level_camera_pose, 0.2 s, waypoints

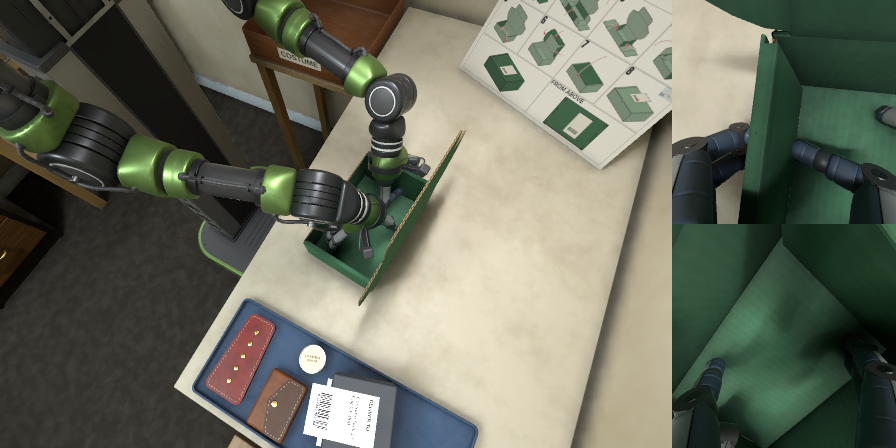R 0 689 242, 0 100 -2, -98 0 -21, 126, tips 0 -75 146, 12 74 146, -12 74 146. L 95 697 356, 33 94 -5, -52 14 -84, 15, tips 0 14 126, 12 -18 129, -12 -17 129. Base. Camera 706, -8 93 37, 100 9 0
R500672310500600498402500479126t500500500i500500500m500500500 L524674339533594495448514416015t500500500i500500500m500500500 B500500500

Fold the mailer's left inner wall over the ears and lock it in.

R499676311502600499402502479117t500503501i500497502m500479506 L524674339532594494448512415000t500488492i500514494m500514494
